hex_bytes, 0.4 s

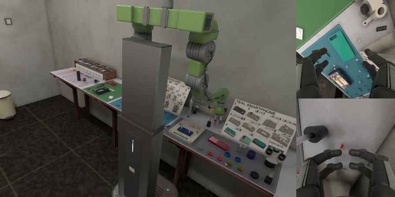R 611 784 1224, 9 100 -4, 37 0 93, 14, tips 19 -15 130, 18 15 131, -18 15 131, -18 -15 131. L -66 659 1595, 0 100 0, 97 0 24, 94, tips 19 55 147, 18 -55 147, -18 -55 146, -18 55 147. Base. Camera 807, 3 45 89, 100 -7 0

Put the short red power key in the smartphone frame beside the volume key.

8337A28D87F07ED81EE2C8008008008008008008008008008008008008008008008008008003FA800800800800800800800800800800800800800800800
